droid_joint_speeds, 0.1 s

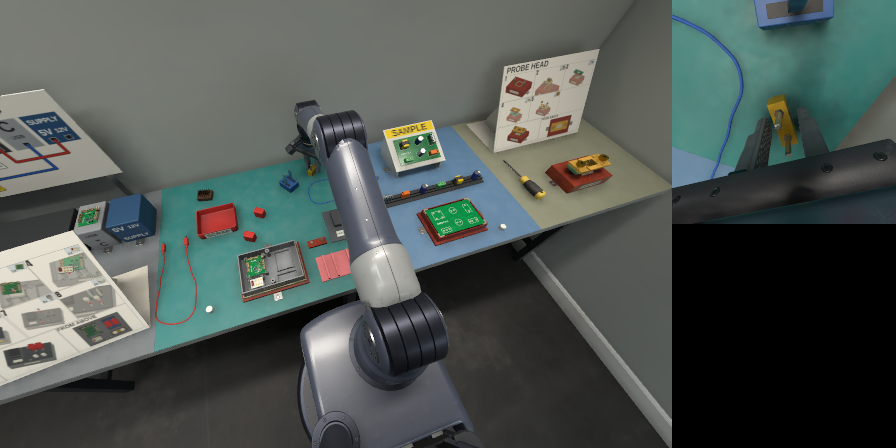R joints 0 77 33 0 70 47, 715 0 22, 0 0 -100, 73 69 0, 32. Torso joints 540. Base. Head -17 57. Camera 9 133 732, 52 -16 -84, -30 -95 0

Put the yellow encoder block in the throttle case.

[-0.01, 0.02, -0.03, -0.01, 0.02, 0.01, 1.00, 0.000, 0.000, 0.000, 0.00, 0.00, 0.00]
